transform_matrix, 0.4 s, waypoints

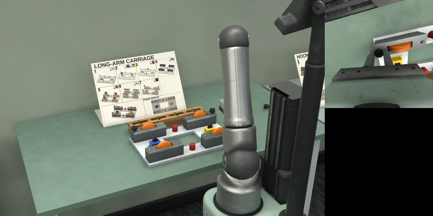R -175 -385 81, 0 0 -100, 99 -13 0, 25. Base. Camera 704 950 959, -35 -82 -45, -92 40 -3
matrix: 0.131 0.991 0.004 -0.175 0.991 -0.131 0.000 -0.385 0.001 0.004 -1.000 0.081; gripper: 0.025
base: 0.000 0.000 0.000

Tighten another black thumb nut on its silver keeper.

matrix: 0.822 0.570 0.003 -0.175 0.570 -0.822 -0.003 -0.385 0.001 0.004 -1.000 0.081; gripper: 0.000
